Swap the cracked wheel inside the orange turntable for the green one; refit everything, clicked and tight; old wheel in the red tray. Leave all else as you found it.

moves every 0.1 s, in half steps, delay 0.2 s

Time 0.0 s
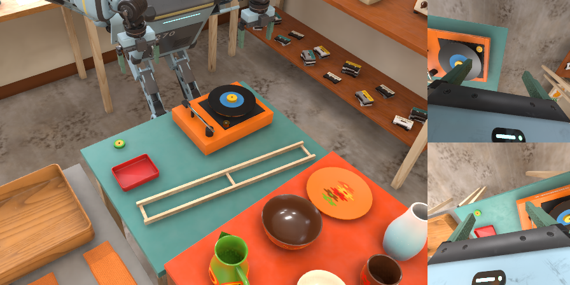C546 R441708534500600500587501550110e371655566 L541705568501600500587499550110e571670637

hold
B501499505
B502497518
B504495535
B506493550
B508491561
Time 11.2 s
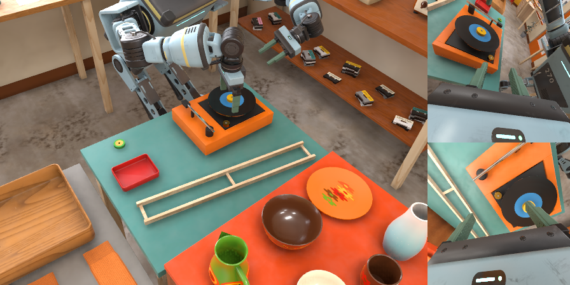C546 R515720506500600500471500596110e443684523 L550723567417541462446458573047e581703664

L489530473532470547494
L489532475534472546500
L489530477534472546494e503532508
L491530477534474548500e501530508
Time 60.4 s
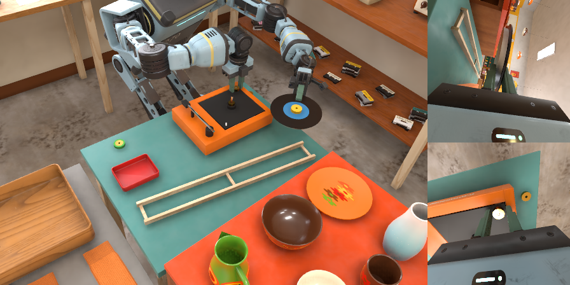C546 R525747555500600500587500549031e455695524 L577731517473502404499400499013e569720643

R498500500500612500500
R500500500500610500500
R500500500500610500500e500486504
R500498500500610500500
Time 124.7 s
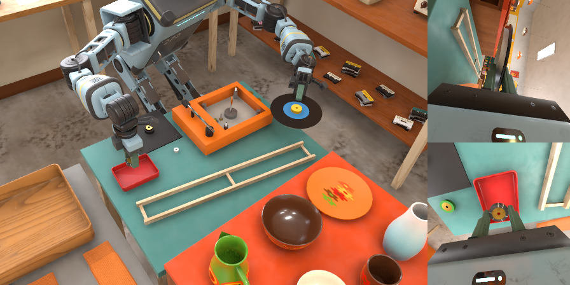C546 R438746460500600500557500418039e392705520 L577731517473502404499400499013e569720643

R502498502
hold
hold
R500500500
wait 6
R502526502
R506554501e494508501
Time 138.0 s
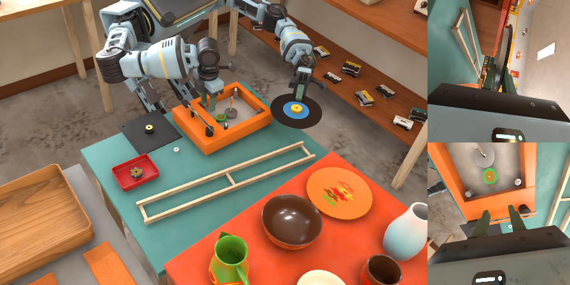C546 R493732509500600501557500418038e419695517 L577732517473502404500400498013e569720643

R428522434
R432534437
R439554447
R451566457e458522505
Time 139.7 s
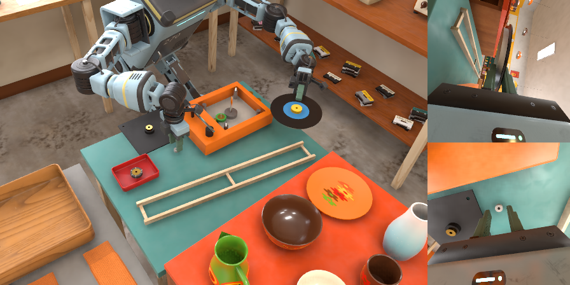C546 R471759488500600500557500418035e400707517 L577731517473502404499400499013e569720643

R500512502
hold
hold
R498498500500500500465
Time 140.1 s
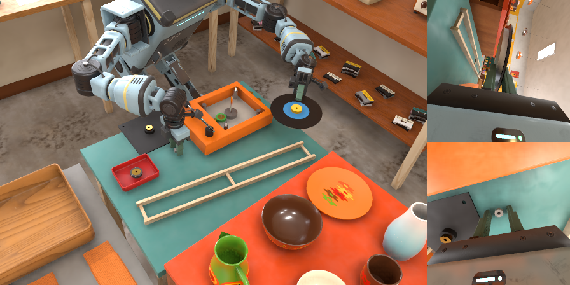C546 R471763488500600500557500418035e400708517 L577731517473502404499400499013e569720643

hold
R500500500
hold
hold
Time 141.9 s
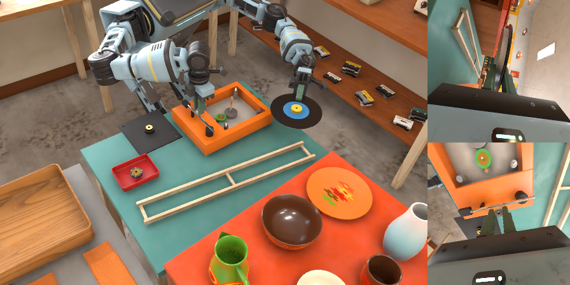C546 R495733510500600500557500418017e422695516 L577731517473501404499400499013e569719643

R556550552
R534556534
R516550518
R505536506
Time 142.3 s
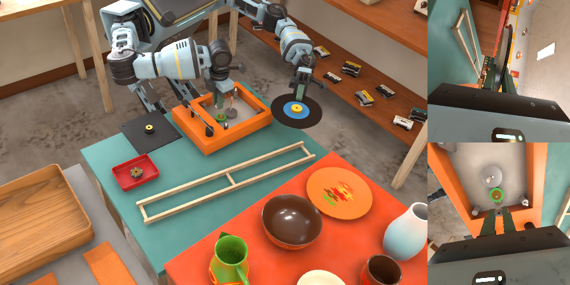C546 R509743523500600500557500418017e434698517 L577731517473501404499400499013e569720643

R500520500
hold
hold
hold
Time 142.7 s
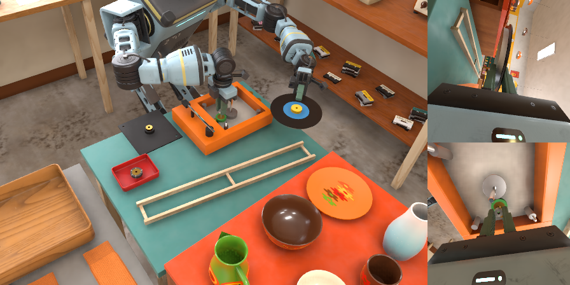C546 R510749524500600500557500418017e434701517 L577731517473502404499400499013e569720643

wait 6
R500502500
R500504498
R500508500
R500510500
R500510500
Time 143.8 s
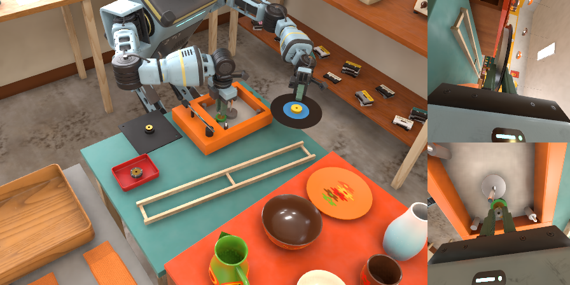C546 R510750524500600500557500418017e434701517 L577731517473502404499400499013e569720643

R500510500
R500512500
R498512500
R498510500
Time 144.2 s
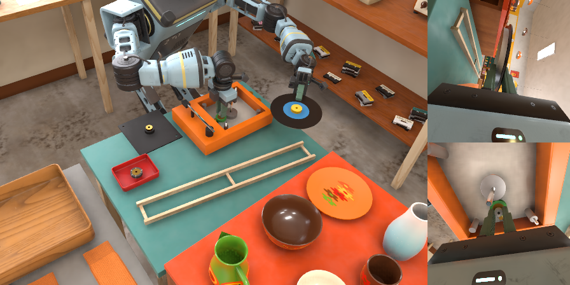C546 R510752524500600500557500418017e434702517 L577731517473502404499400499013e569720643

R500508500
hold
hold
R498500500500500500512
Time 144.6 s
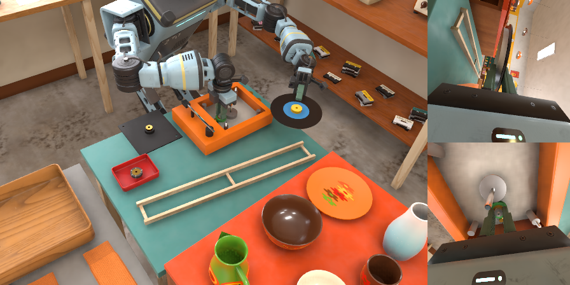C546 R510754524500600500557500418017e434703517 L577731517473502404499400499013e569720643

hold
hold
R500500502
hold
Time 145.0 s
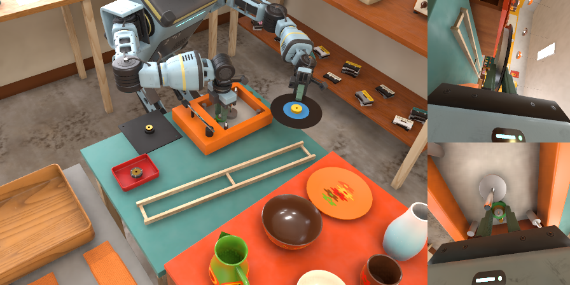C546 R510755524500600500557500418029e434703517 L577731517473502404499400499013e569720643

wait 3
R500476500
R500450500
R500436502e501466506
R503434508
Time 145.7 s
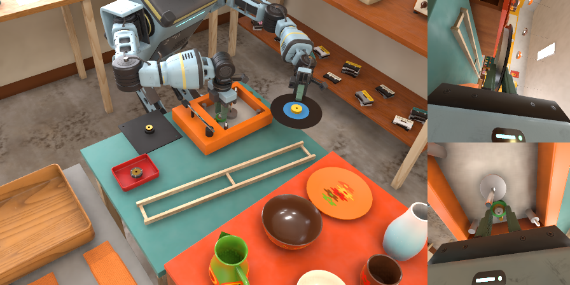C546 R510749524500600500557500418029e434701517 L577731517473502404499400499013e569720643

R514432531
R523434558
R533452581500500500500
R539478596
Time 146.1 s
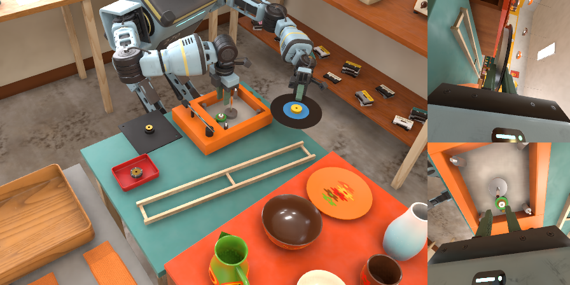C546 R512736528500600500557500418029e436695518 L577731517473502404499400499013e569720643

R540504600e561486523
R542518602502500500503e561492525
R540528600
R538538598
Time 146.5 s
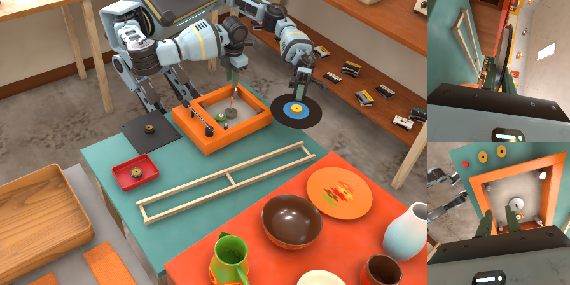C546 R520733549500600500557500418029e448691522 L577731517473502404499400499013e569720643

R537546592
R536552584
R525550562
R514544537
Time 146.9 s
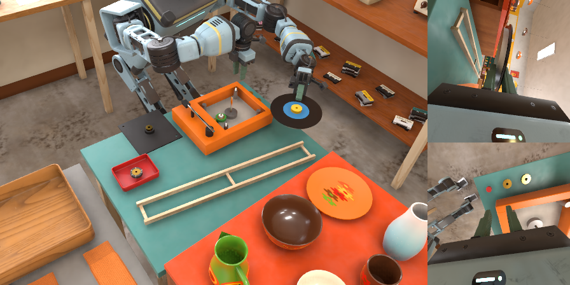C546 R529742569500600500557500418032e462692529 L577731517473502404499400499013e569720643

R506526517
R501508506
hold
hold
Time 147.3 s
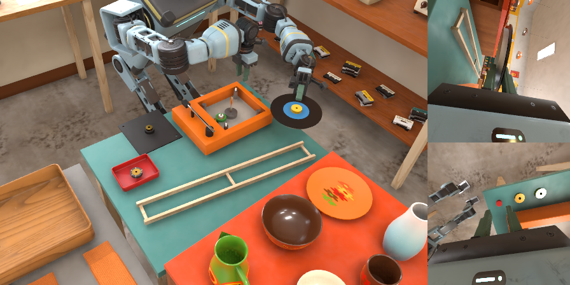C546 R532750576500600500557500418032e469696533 L577731517473502404499400499013e569720643

hold
R500520500
R500540500
R500548500e502520498
R500544498e500512498
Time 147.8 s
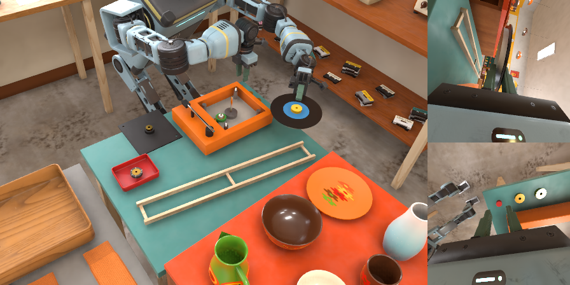C546 R532753576500600500557500418032e469699532 L577731517473502404499400499013e569720643

R500534500e500514498
R498524500
R500512500
hold
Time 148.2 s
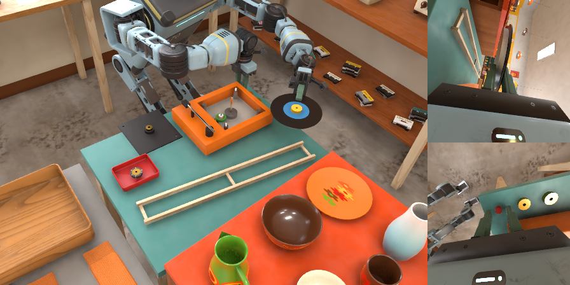C546 R532761576500600500557500418032e470702532 L577731517473502404499400499013e569720643

hold
R500500502500500500468
hold
hold
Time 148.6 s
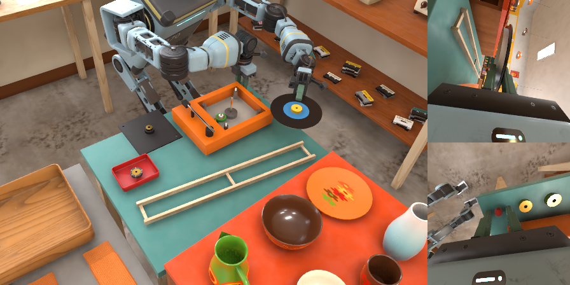C546 R532762576500600500557500418032e470702532 L577731517473502404499400499013e569720643

hold
hold
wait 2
R498476500
R498452498
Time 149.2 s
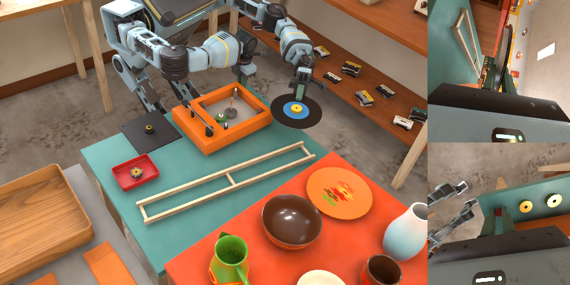C546 R532762576500600500557500418015e470702532 L577731517473502404499400499013e569720643

R494430487
R489420473
R481420454
R473428437
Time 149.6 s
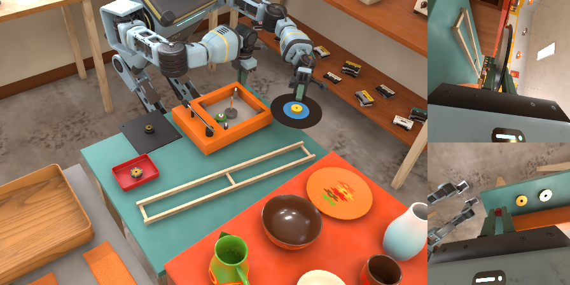C546 R531751574501600500557500418015e467696531 L577731517473501404499400499013e569720643

R467440425
R466450417
R464462412e439486475
R461472408e439490477
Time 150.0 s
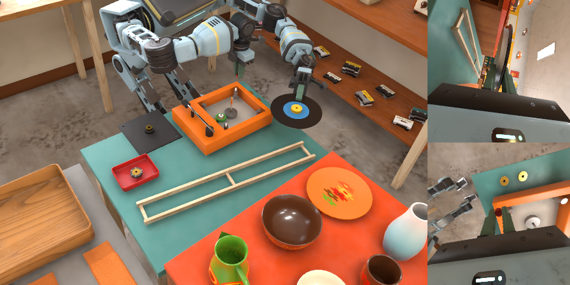C546 R526737562501600501557500418015e458692527 L577731517473502404499400499013e569720643

R459486406
R461500406498500500500
R463520410
R464540418
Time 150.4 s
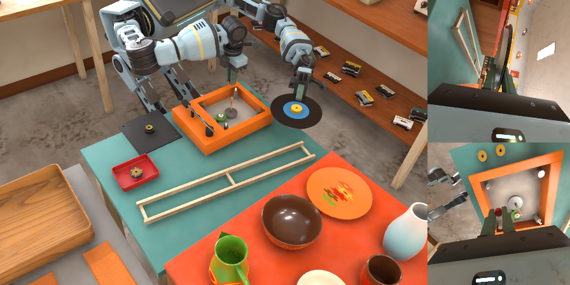C546 R517731540501600501557500418015e442691520 L577731517473502404499400499013e569720643

R475562444
R486572469
R495558489e489522493
R500540498e498510498
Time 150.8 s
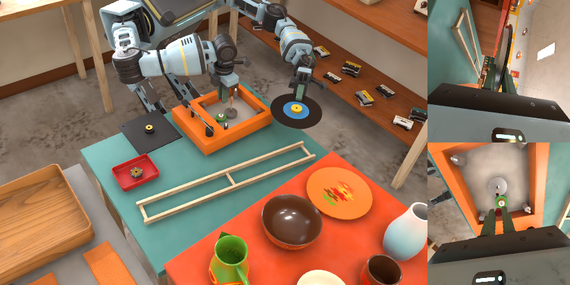C546 R510742525500600501557500418015e434698517 L577731517473502404499400499013e569720643

R500518502
hold
hold
hold
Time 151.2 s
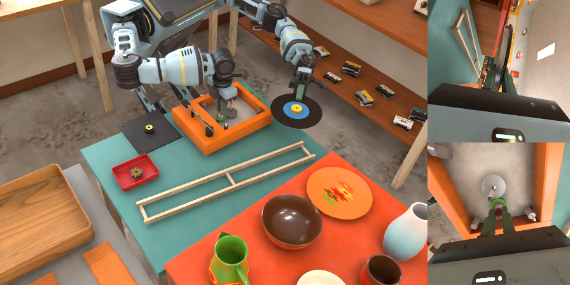C546 R510749524500600500557500418015e434700517 L577731517473502404499400499013e569720643

hold
R500500500
R500502500
R500506500
R500510500
R500510500
R500510500
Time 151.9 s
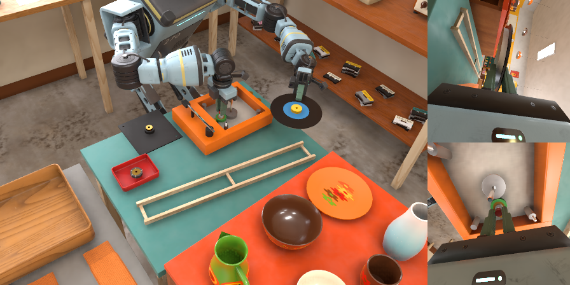C546 R510750524500600500557500418015e434700517 L577731517473502404499400499013e569720643

R500506500
hold
hold
R500504500
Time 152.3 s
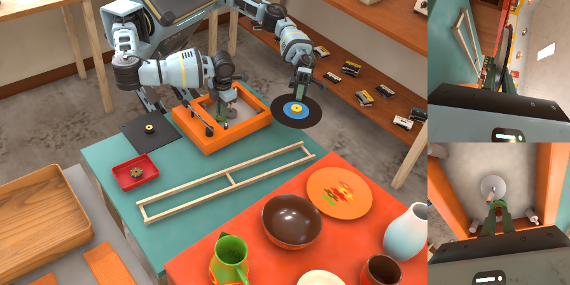C546 R510752524501600500557500418015e434701517 L577731517473502404499400499013e569720643

R500510500
R498514500
R498518500
R498524500
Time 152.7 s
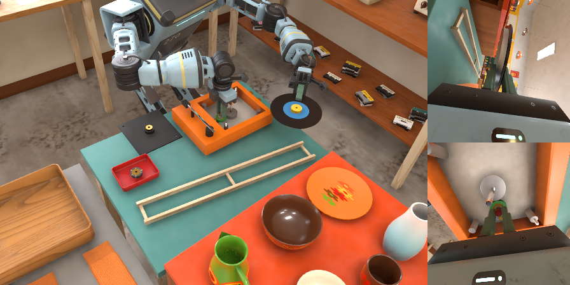C546 R510752524501600500557500418015e434701517 L577731517473501404499400499013e569720643

R498528500
R498528500
hold
hold
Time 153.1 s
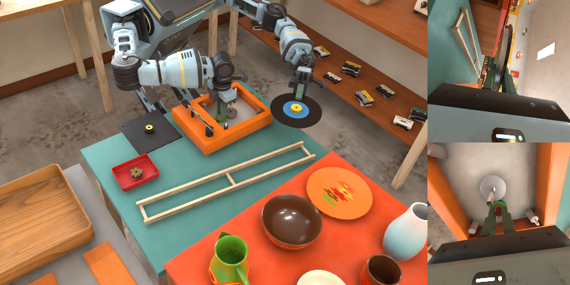C546 R510752524502600500557499418015e433702517 L577731517473501404499400499013e569720643

R498520500
R498510500
R498502500
R498494500
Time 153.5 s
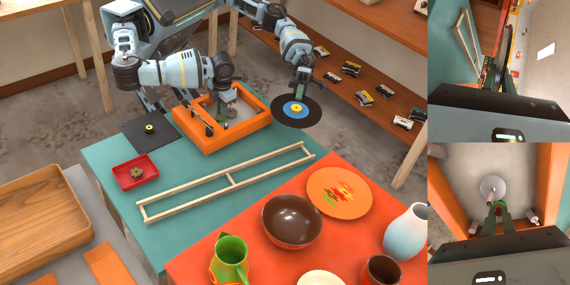C546 R510752524501600500557499418015e433702517 L577731517473501404499400499013e569720643

hold
hold
R498498500
hold
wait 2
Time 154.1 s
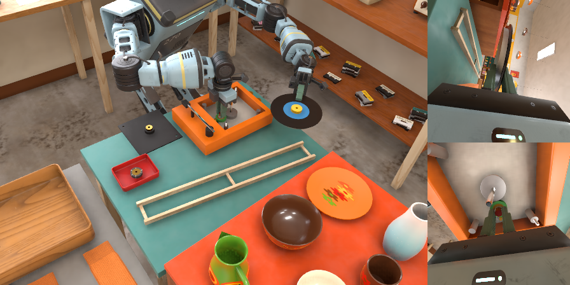C546 R510752524501600500557500418015e434702517 L577731517473502404499400499013e569720643

R500500500500500500500
hold
hold
hold
hold
R498500500500500500512
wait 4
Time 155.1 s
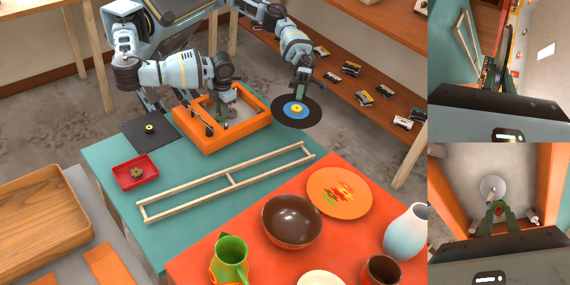C546 R510752524501600500557500418027e433702517 L577731517473502404499400499013e569720643

hold
hold
hold
R500500502
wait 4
R500476500
R498450500500502502504
R488436497500516500500
R471436495500532500509
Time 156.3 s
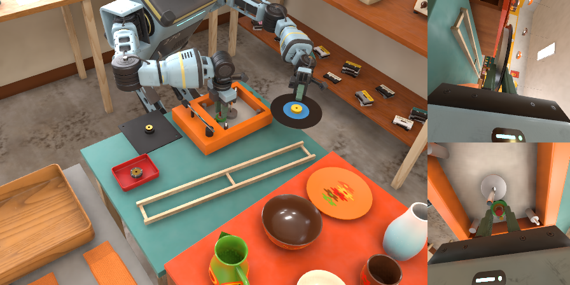C546 R510751524501600500557500418027e434701517 L577731517473502404499400499013e569720643

R444444488500548500500
R422454485500558500504
R407466483500560500500
R403478483500560502504e406496503
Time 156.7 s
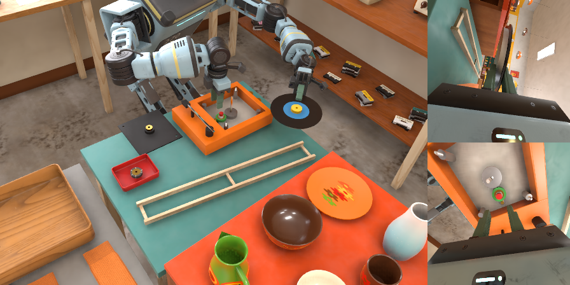C546 R503737523501600500537500407036e428696517 L577731517473501404499400499013e569720643

R403490481500558502500e408498509
R403496481500558500504e405508513
R401504481500556500500e409522517
R401510481500556502504e412528520
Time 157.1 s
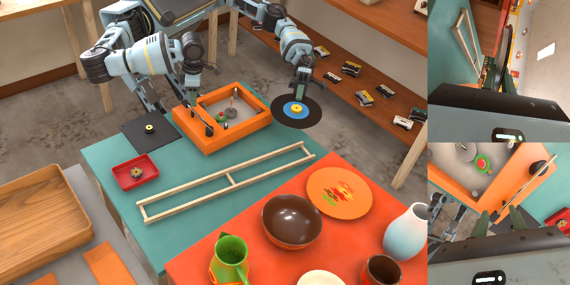C546 R480732518501600500487500401048e403696518 L577731517473502404499400499013e569720643

R403518481500558502500e414530526
R407528483500560500500e413528534
R414544484500558500500
R428554486500554500500
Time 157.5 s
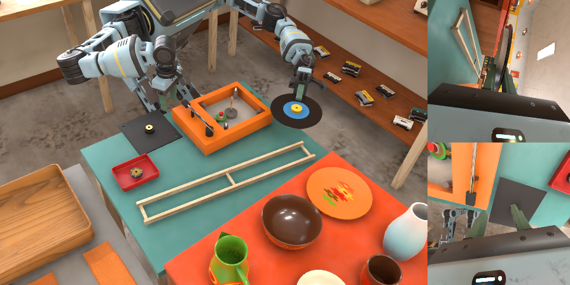C546 R459735514500600499446500416052e383702524 L577731517473501404499400499013e569720643

R453556491500540502500
R477546497500526502500
R492528499500514500500
hold
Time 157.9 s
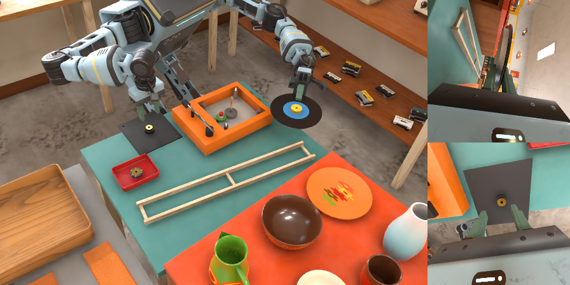C546 R446745512500600500421500438052e373707529 L577731517473502404499400499013e569720643

hold
hold
hold
hold
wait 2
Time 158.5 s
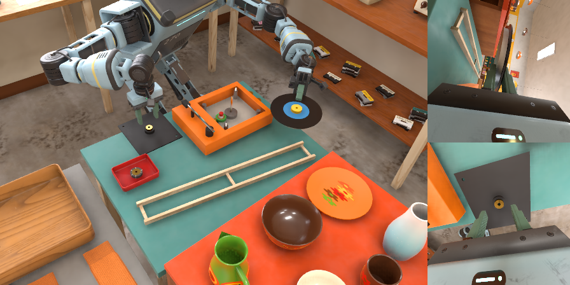C546 R445749512500600500418500443052e372708530 L577731517473502404499400499013e569720643

hold
R500520500
R500540498
R498548498
R500544498
R500534500
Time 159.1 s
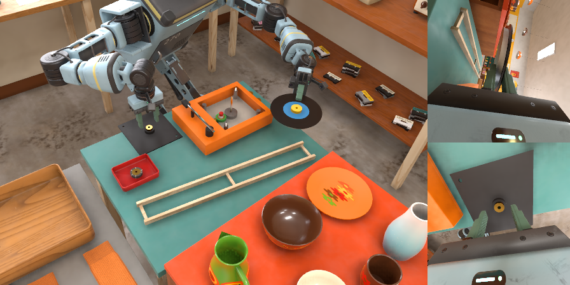C546 R445755512500600500418500443052e372709530 L577731517473502404499400499013e569720643

R500524500
R500512500
hold
hold
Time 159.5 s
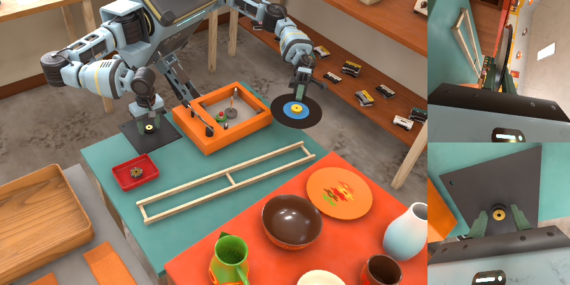C546 R445761511500600500418500443052e371710531 L577731517473502404499400499013e569720643

R498498502500500500460
R498500502500500500460
R500500500500500500460
R500500500500500500464
hold
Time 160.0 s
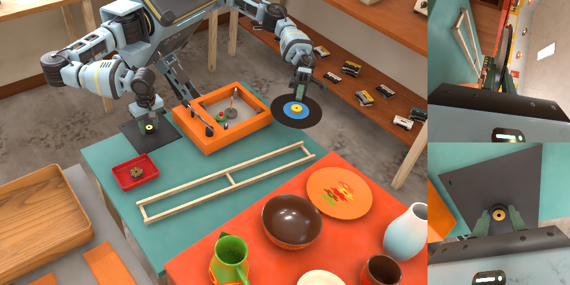C546 R445761512500600500418500443036e371710531 L577731517473502404499400499013e569720643

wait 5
R500482500
R500464500
R500454500
R500454502
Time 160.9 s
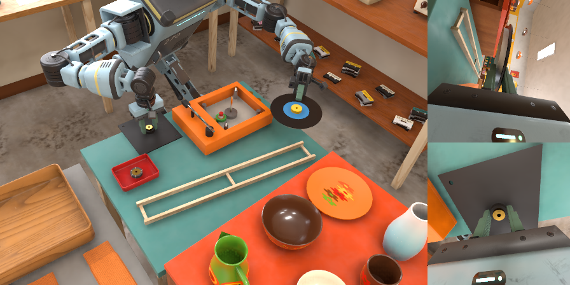C546 R445760511500600500418500443035e371710531 L577731517473502404499400499013e569720643

R500454502
R500456500
R500456500
R500456500
